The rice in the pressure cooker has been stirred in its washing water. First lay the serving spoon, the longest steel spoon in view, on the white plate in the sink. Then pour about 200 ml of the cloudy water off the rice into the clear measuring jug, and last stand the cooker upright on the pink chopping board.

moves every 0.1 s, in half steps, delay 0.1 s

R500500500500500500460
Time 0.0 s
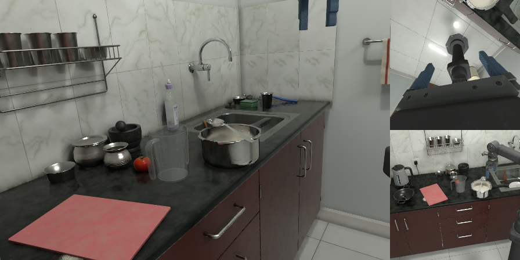C517 R575495433500600500485500599110

R496504503500496500460
R491508509500492500460
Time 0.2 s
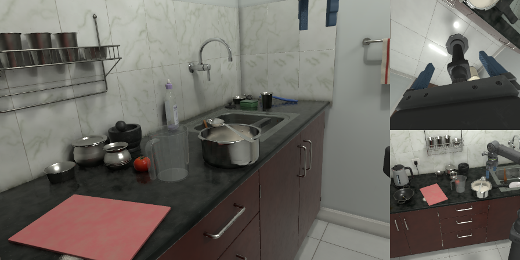C517 R575495433500600500484500599109

R480518516500482500460
R469528524500470500460
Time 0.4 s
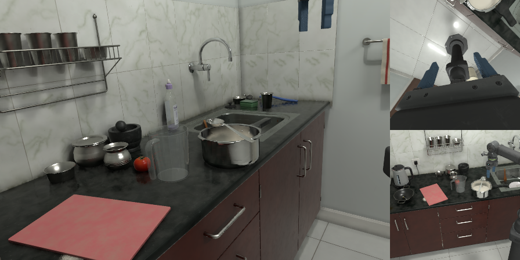C517 R573497435500600500478500598070

R457542534500458500470
R450552541500448500500
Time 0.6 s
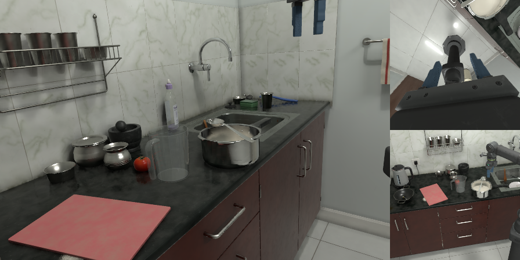C517 R570500437500600500468500595062

R447556544500444500500
R444556545502442501500
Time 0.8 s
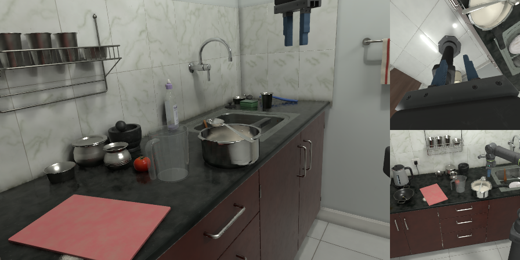C517 R563507443501600499445501584040

R443558547502442501500
R444558545501442503500
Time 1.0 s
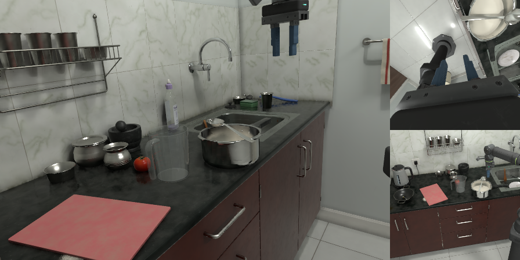C517 R557514448501600500429500570040

R443558547499440502500
R446554546500442500500
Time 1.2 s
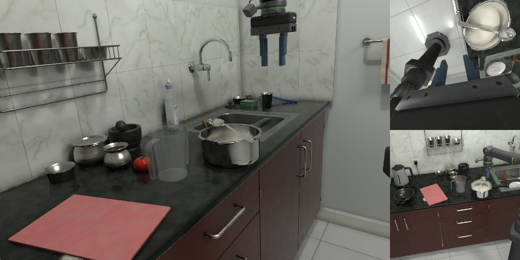C517 R551520452500600499415500553040

R443554547502442501500
R444552545502442501500
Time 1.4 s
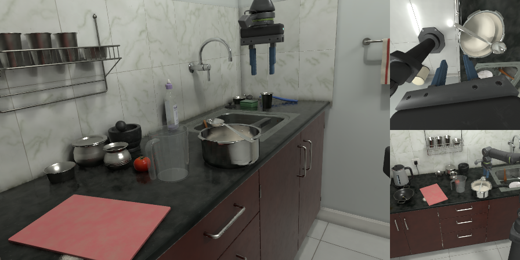C517 R545526458500600500406501533040

R443552547502442501500
R443554547500442500500
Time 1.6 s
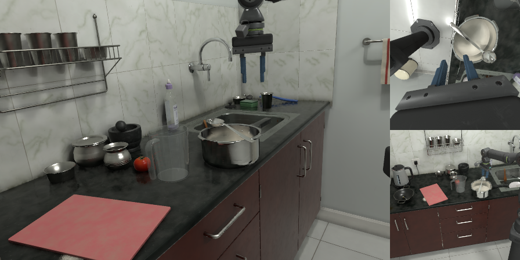C517 R540530461501600500401501517040

R444554545499442502500
R444558545501442503500
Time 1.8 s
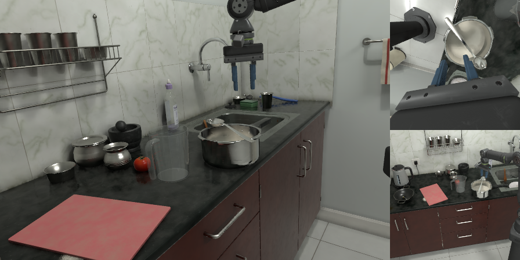C517 R532538467501600499401501490040

R453556541501450503500
R460558533502458501500
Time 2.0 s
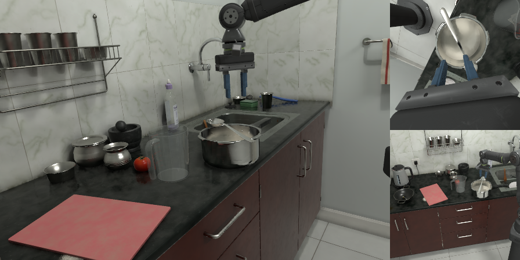C517 R527544472500600500404500471040

R475546521502472501500
R488534509500488500500
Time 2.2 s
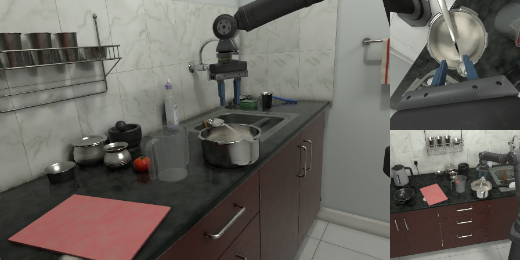C517 R524549474500600500408500460040

R498520504500496500500
hold
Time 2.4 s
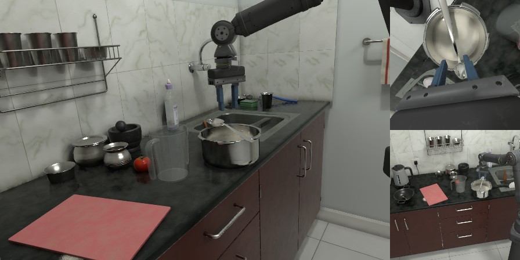C517 R523551475501600500409500459040

R498502499
hold
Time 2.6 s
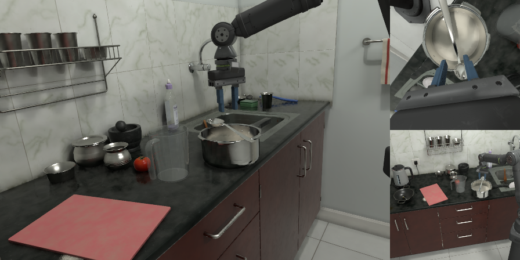C517 R524552475500600500409500458040

R500500500
hold
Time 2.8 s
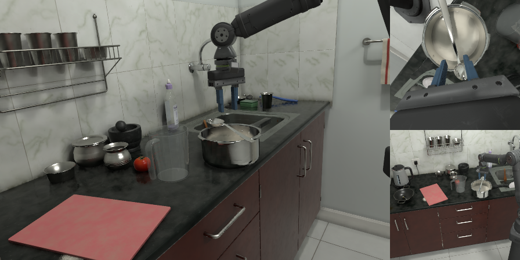C517 R523552475500600500409500458040

hold
R497506501
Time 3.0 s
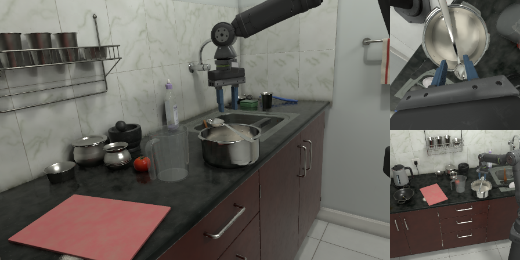C517 R523552475500600500409500458040

R495516502
R495534502500498500500
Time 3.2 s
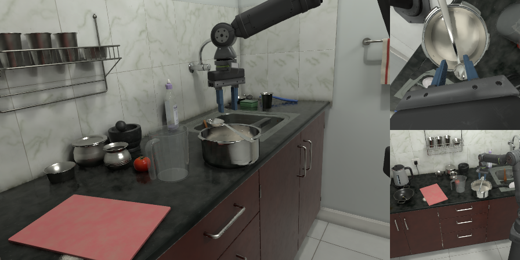C517 R523553475500600500409500458040

R495550502
R495554502
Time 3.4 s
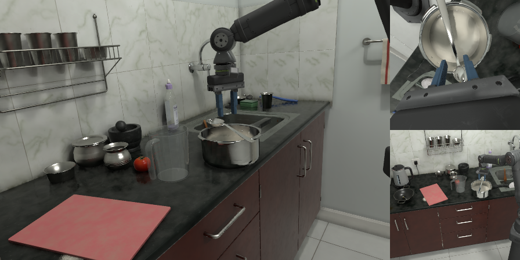C517 R522557475500600500410500457040

R497548501
R500540500
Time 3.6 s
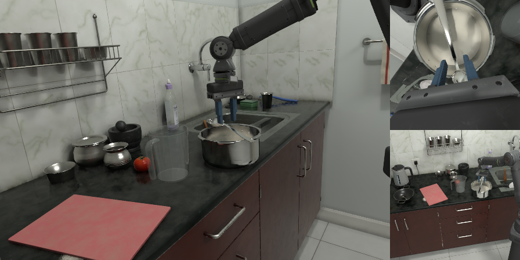C517 R522564475500600500410500457040

R500528500
R500518500
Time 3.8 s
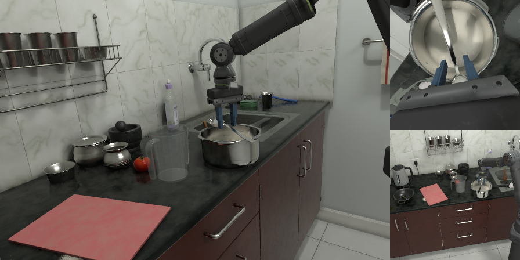C517 R522567475500600500410500457040

hold
hold
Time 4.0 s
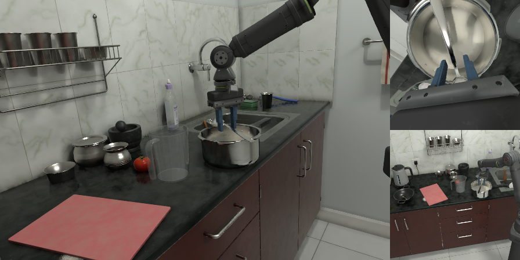C517 R522568475500600500410500457040

hold
R500500500500498500460
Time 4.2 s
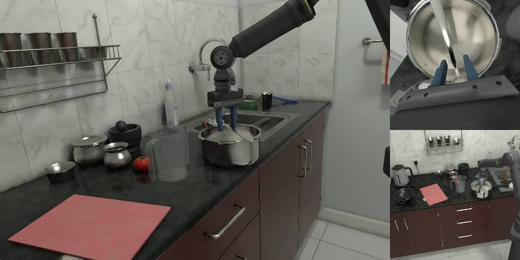C517 R522568475500600500410500457040

hold
hold
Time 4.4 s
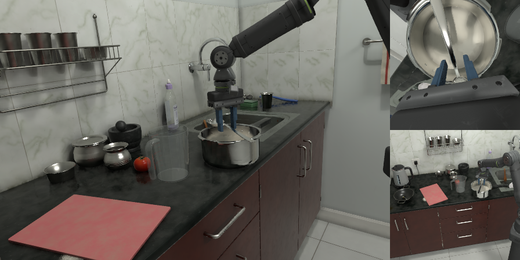C517 R522568475500600500410500457040

hold
hold
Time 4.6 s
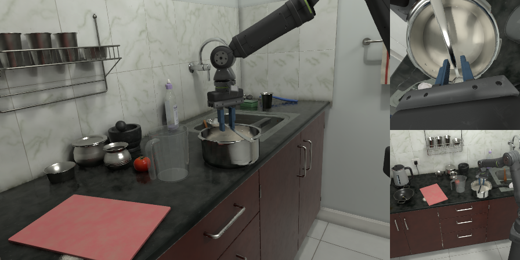C517 R522568475500600500410500457017

hold
hold
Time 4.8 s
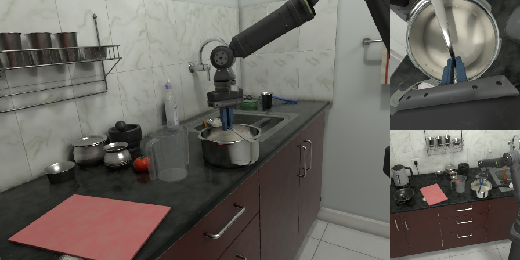C517 R522568475500600500410500457009

hold
R502488505500502500500
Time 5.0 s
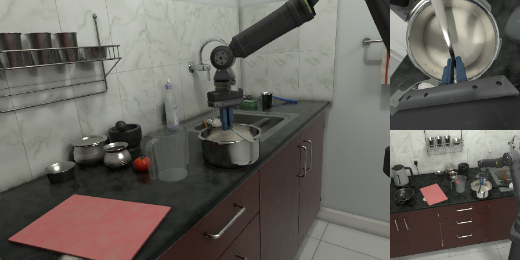C517 R522568475500600500410500457009

R505476516
R515468544500506500500
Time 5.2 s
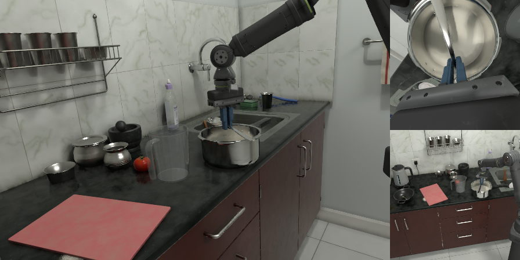C517 R522566477500600500410500457009

R525468572498510499500
R533474599498514499500
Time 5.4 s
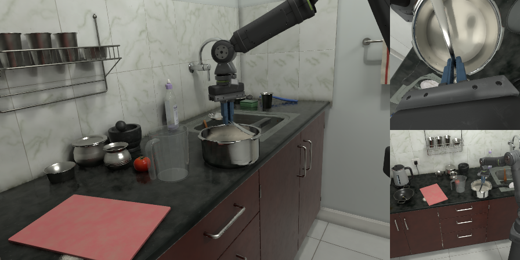C517 R524563482500600500408500460009

R539482614498516499500
R541492622498516499500
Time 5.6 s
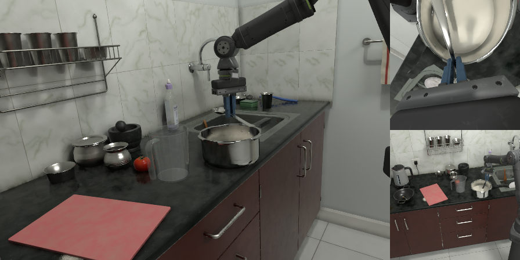C517 R529560496500600498406500466009

R540498624498516499500
R540506624498516499500
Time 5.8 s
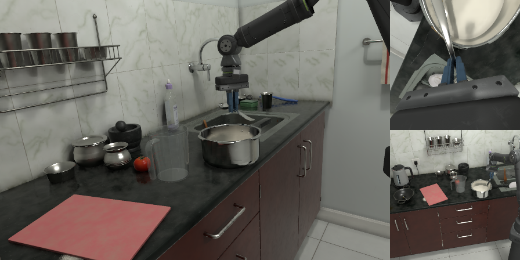C517 R533560510501600497404500472009

R538508620498516499500
R538516623498516499500
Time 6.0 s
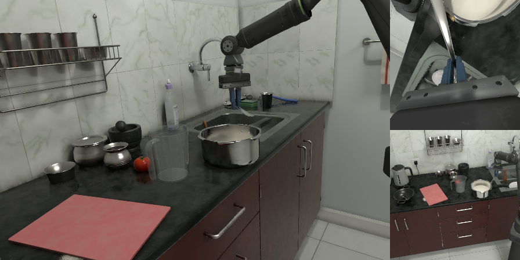C517 R537561523501600496403500478009

R537522625500516500500
R538532620500518500500
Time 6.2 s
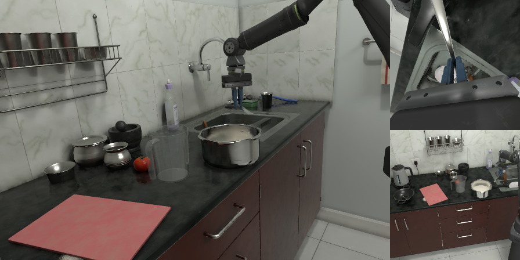C517 R540562533501600495402500482009

R535540616500518500500
R533552616498518499500
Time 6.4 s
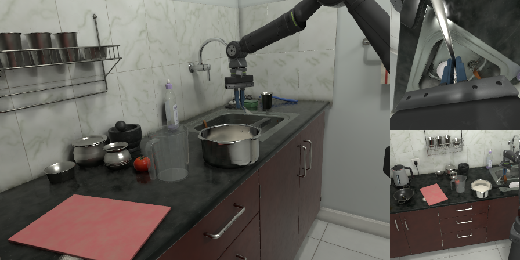C517 R545567549500600495400500490009

R533560608498520499500
R532572601500520500500
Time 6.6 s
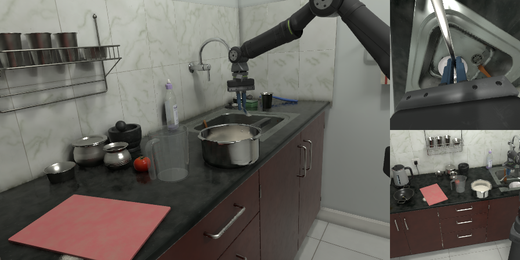C517 R548574561501600493400500498009

R529580593499520502500
R527594585499522502500
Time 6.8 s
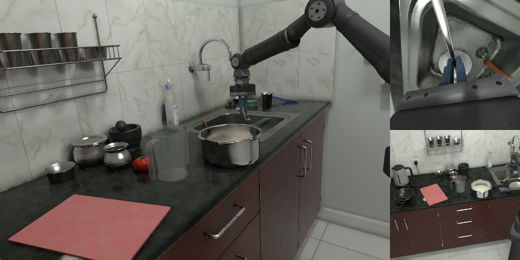C517 R551580568500600493400500503009

R523602576500520500500
R519608562500518500500
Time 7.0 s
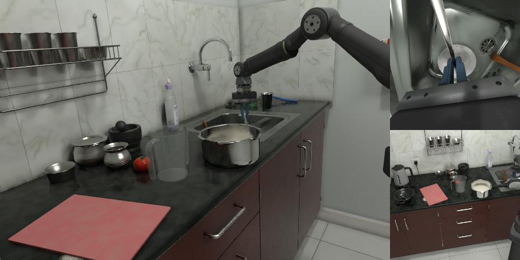C517 R554593579499600492401500513009

R517612552500516500500
R511604538499514502500
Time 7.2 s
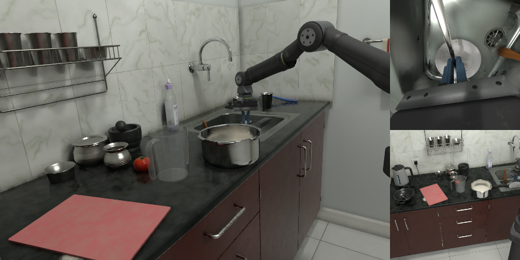C517 R556605585499600491402500519009

R506592526499510502500
R501570514
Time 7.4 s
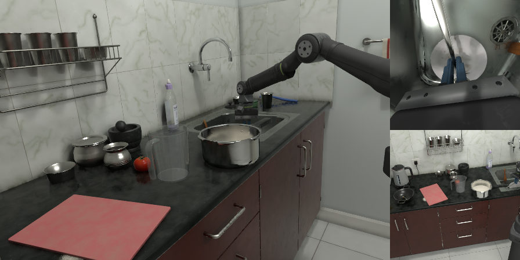C517 R557615588498600491403500523009

R502560508501502498500
R502544505500502500500
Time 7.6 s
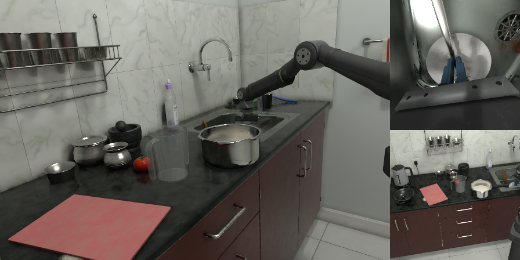C517 R557620589498600491403500523009

R501534503
R501526503
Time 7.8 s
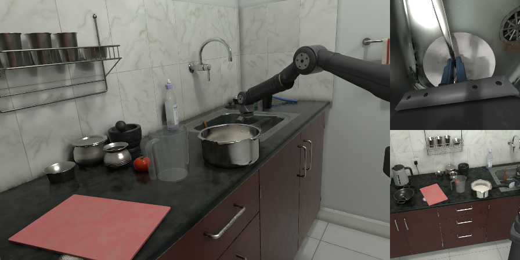C517 R557624589498600491403500524009

R500520500
R500514500
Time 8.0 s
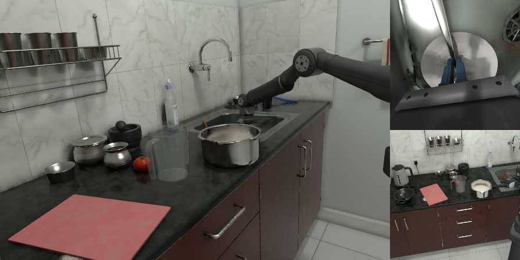C517 R557627589498600490403500524009

R500508500
hold
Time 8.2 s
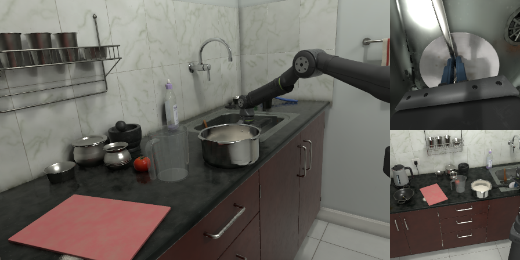C517 R557629589497600491403500524009

R500502500
hold
